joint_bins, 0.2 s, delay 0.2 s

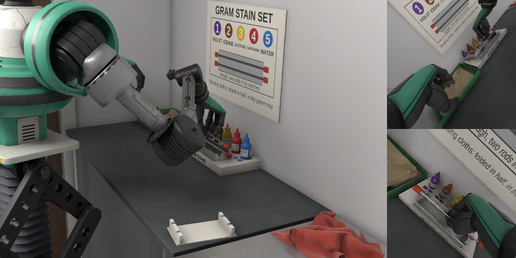R joints 36 29 -40 102 22 -83 50, 531 -124 936, -4 10 -99, 99 -12 -5, 0, tips 15 42 123, 21 51 125, 4 51 124, -12 49 121, -28 49 109. L joints 23 39 -8 105 68 -71 -27, 517 211 1016, 16 -18 -97, -67 70 -24, 34, tips 15 -23 124, 21 -72 125, 4 -72 125, -13 -72 122, -27 -74 109. Torso joints 334. Base. Camera -574 -1107 1422, 70 65 -31, 69 -73 1

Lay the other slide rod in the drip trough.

128 128 128 127 128 128 128 0 128 128 128 128 128 128 128 128 128 128 128 128 128 128 128 128 128 128 127 128 128 127 90 128 128 128 128 128 128 128 128 128 128 128 128 128 128 128 128 128 128 128
